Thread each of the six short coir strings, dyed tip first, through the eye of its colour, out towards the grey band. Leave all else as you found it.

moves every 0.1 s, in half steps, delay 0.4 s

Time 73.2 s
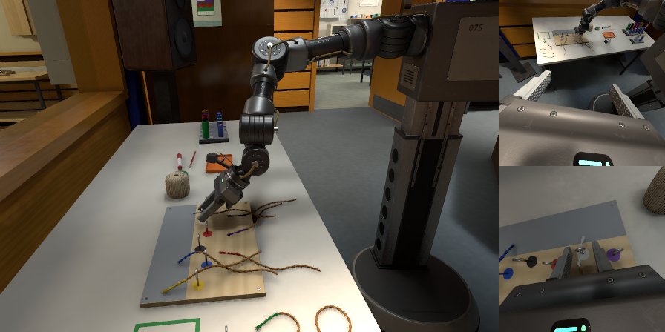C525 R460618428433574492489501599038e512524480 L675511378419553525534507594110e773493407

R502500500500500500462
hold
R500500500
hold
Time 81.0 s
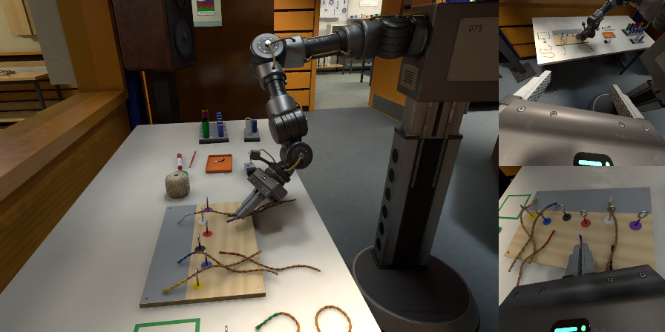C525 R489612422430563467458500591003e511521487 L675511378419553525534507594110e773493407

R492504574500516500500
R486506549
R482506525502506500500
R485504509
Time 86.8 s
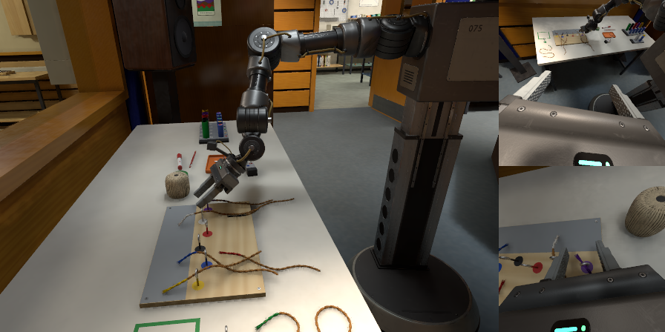C525 R459615440426564479473500596052e510518497 L675511378419553525534507594110e773493407

hold
R500498500
hold
R496498500
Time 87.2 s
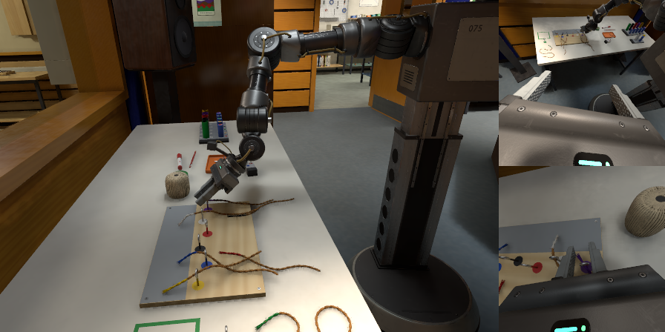C525 R459615440426564479473500596012e510518498 L675511378419553525534507594110e773493407

R486498497500498500500
R470496496500496498500
R452494492500492498500
R442492493500492498500
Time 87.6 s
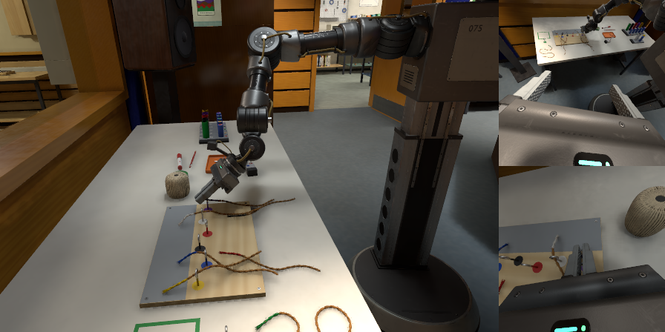C525 R459615440426564479473500596005e510518498 L675511378419553525534507594110e773493407

R446494492500492498500
R456494493500494498500
R476496496
R492496499500498500500
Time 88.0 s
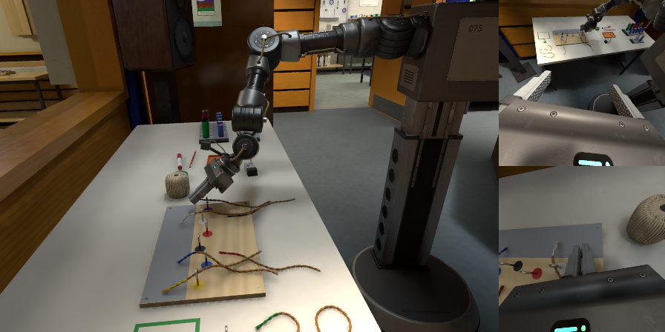C525 R452614439428565477470500595005e510519497 L675511378419553525534507594110e773493407

R500498500
hold
hold
hold
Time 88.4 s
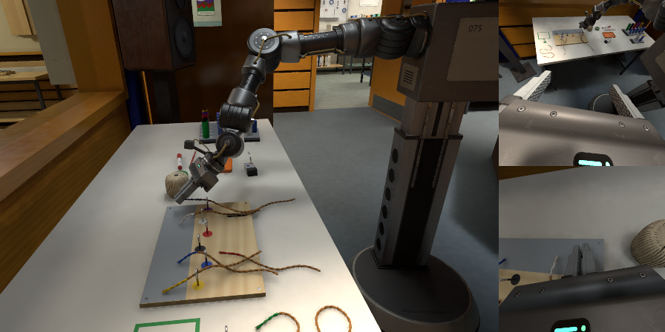C525 R445613438429566475467500594005e510519496 L675511378419553525534507594110e773493407

R500500500500500500535
hold
hold
hold
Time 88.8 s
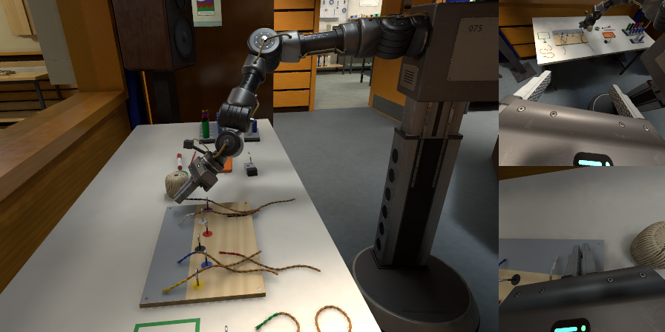C525 R445613438429566474466500594005e510519497 L675511378419553525534507594110e773493407

hold
hold
hold
hold
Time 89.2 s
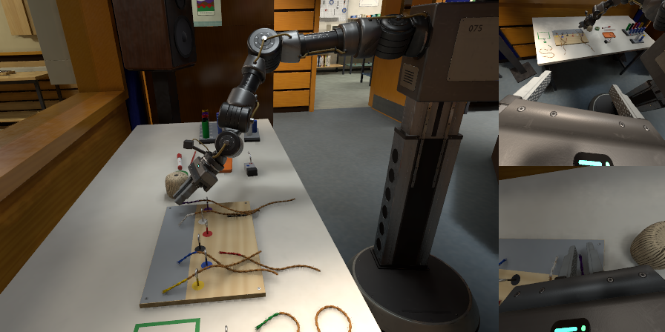C525 R445613438429566474466500594033e510519496 L675511378419553525534507594110e773493407

hold
hold
R502486500500500500510
R504468500
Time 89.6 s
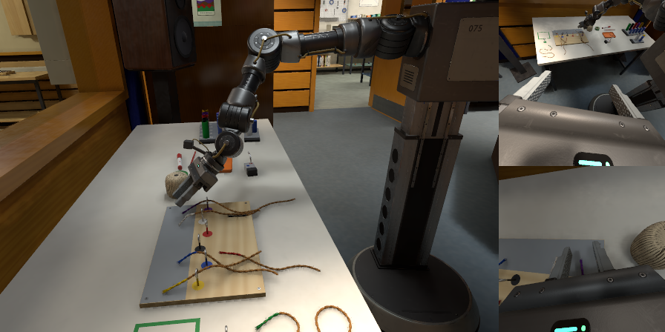C525 R445613438429566474466500594040e510519496 L675511378419553525534507594110e773493407

R518446501
R536440501500502500500
R566460499
R593490493500504500500
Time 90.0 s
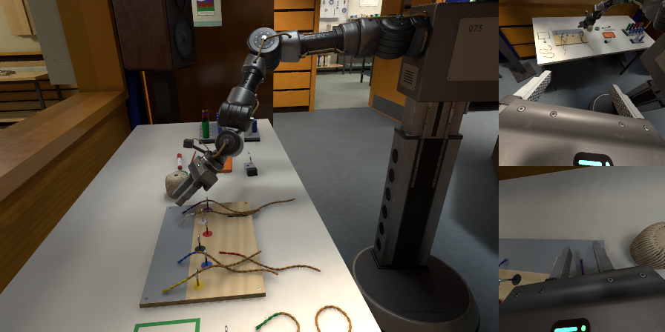C525 R445610438429566474466500594049e510518498 L675511378419553525534507594110e773493407

R607512490500506498500
R609520488500506498500
R607524486500506498500
R606528482502508500500
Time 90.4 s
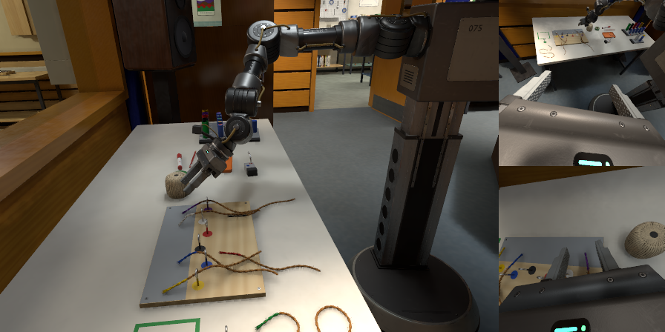C525 R457602438429566475468500595050e510513505 L675511378419553525534507594110e773493407

R602530482502510500500e503532410
R592530481500510500500
R570520481
R549518490502504500500
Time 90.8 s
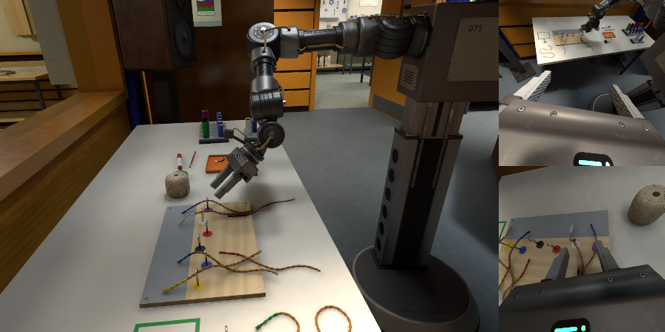C525 R478607436429567479472501596050e510517498 L675511378419553525534507594110e773493407

R524510496502504500500
hold
hold
hold
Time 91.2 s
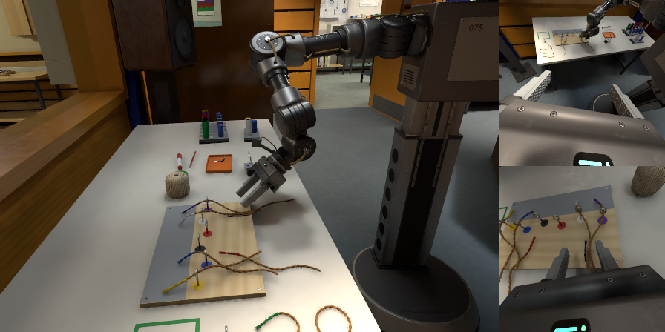C525 R493611432428567482476500597050e512522483 L675511378419553525534507594110e773493407

hold
R492502497500500500465
R482504495500500502500
R471510492
R463514489
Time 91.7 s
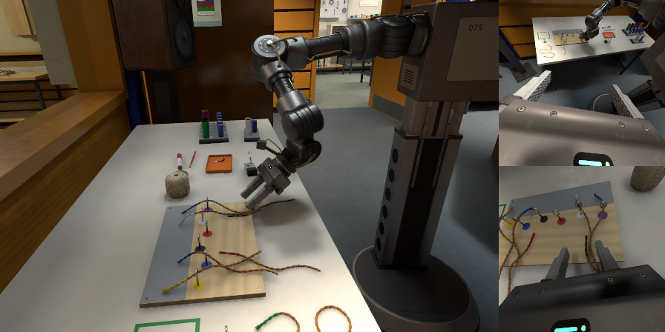C525 R494612432427567483477500597050e512523480 L675511378419553525534507594110e773493407

R459520489
R463524489
R475526492
R486524497
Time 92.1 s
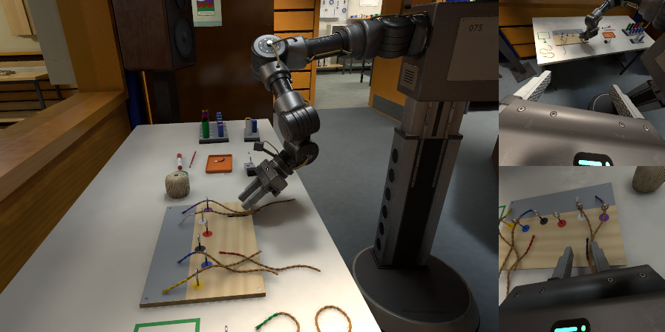C525 R490613431427566483477500597020e512523481 L675511378419553525534507594110e773493407

R496518504
R499510510
R499504514
R499502518
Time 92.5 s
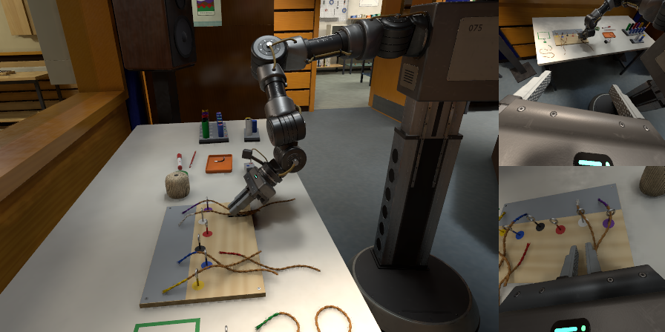C525 R483618429427566483477500597015e512524481 L675511378419553525534507594110e773493407

R499502514
R502506506
R504508500
R508506497
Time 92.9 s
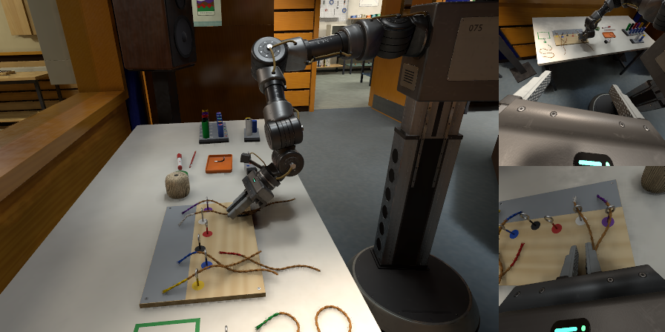C525 R482620431427566483477500597015e512524483 L675511378419553525534507594110e773493407

R517506491
R525506488
R533506485
R535506487
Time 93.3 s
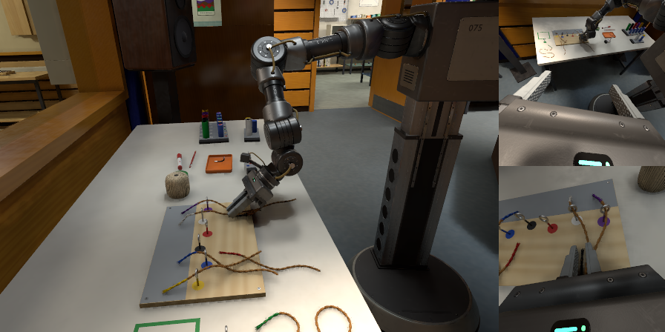C525 R482621432427566483477500597015e512525483 L675511378419553525534507594110e773493407

R525506490
R514508495500500498485
R506508496
hold
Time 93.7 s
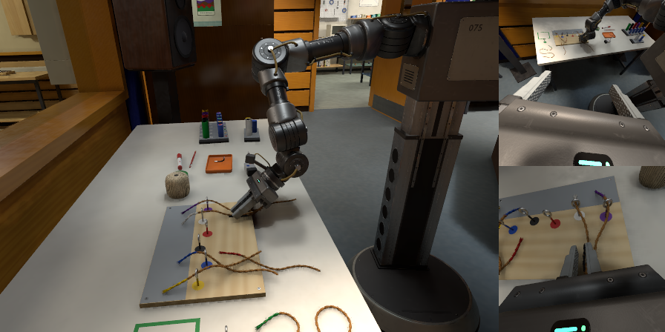C525 R487621430426565483477500597015e513526479 L675511378419553525534507594110e773493407

hold
hold
hold
hold
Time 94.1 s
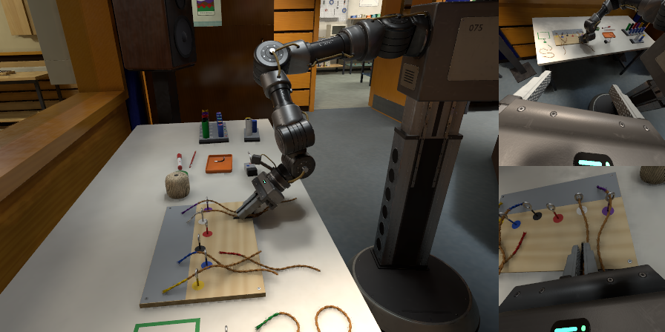C525 R489621430426565483477500597003e513527478 L675511378419553525534507594110e773493407

hold
hold
R501494492498498498500
R499482486498496498500
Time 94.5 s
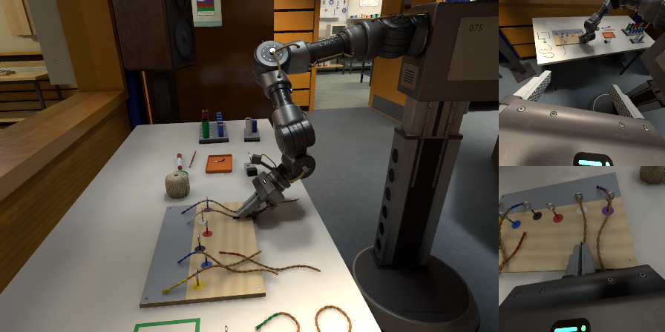C525 R489621430426565483477500597003e513527478 L675511378419553525534507594110e773493407

R495476467498492500500
R492476449500486502500
R491486433500484502500e504492480
R492496425500482502500
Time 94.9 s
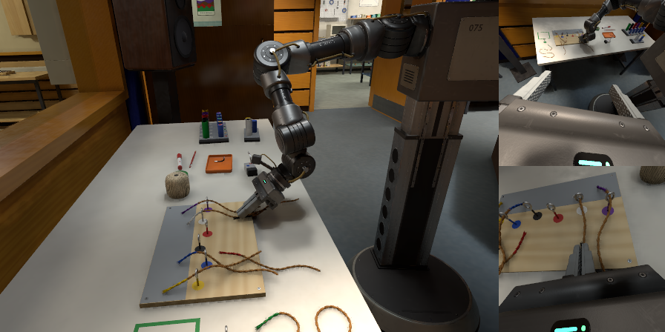C525 R489620429427565482476500597003e513526479 L675511378419553525534507594110e773493407

R491506431500484502500
R492510449500488502500
R496508474
hold
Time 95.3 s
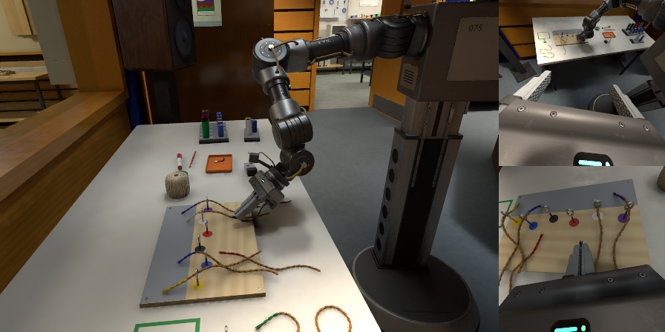C525 R488617419428565476468500595000e513525476 L675511378419553525534507594110e773493407

hold
R509496515500500500520
R516494529500502500500
R521492542
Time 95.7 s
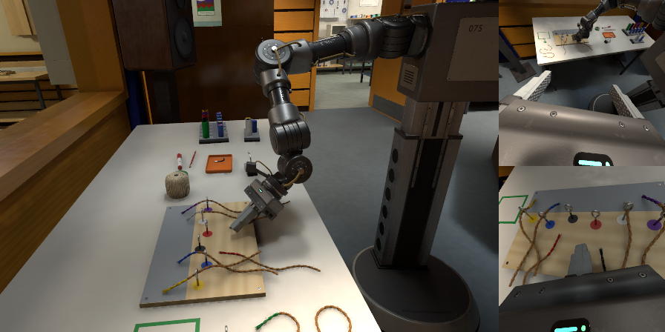C525 R487618410429564471462500592000e514526473 L675511378419553525534507594110e773493407

R523494546
R515508539500502500500
R508524527500502500500
R501528512
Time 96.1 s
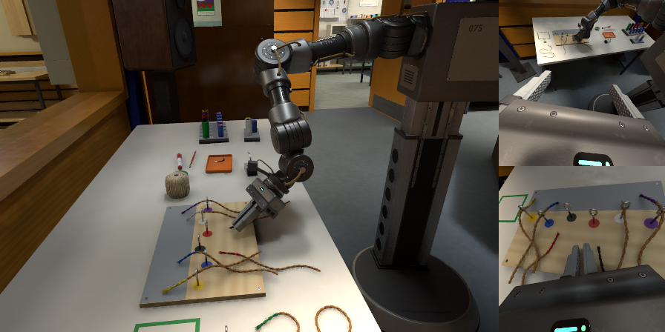C525 R489618414429564471462500593020e514525476 L675511378419553525534507594110e773493407

R500520504
R500512500
hold
R500504500
